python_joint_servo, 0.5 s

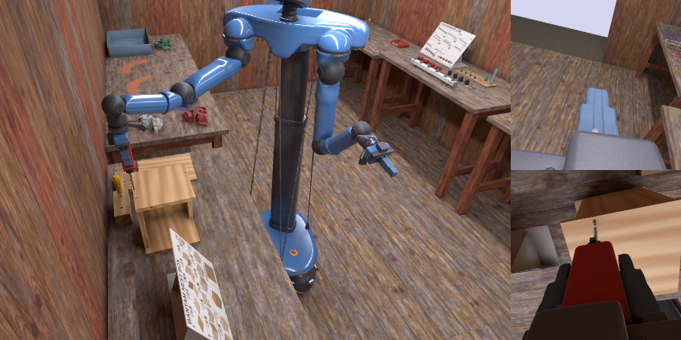R joints 15 75 34 1 -111 34, 727 -384 474, -1 1 -100, -75 -66 0, 46. L joints 47 -4 142 2 -63 -1, 401 554 470, 67 69 -27, 72 -70 0, 0. Torso joints 779. Base. Camera 1630 504 1300, -75 -30 -60, -38 92 2
right.servo_j([0.257, 1.313, 0.600, 0.009, -1.929, 0.590])
right.gripper.move(0.046)
left.servo_j([0.824, -0.071, 2.479, 0.028, -1.107, -0.021])
left.gripper.move(0.000)
torso.move(0.779)
base.move(0.000, 0.000, 0.000)

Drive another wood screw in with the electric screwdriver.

right.servo_j([0.257, 1.294, 0.615, 0.009, -1.925, 0.590])
right.gripper.move(0.036)
left.servo_j([0.827, -0.071, 2.479, 0.031, -1.107, -0.022])
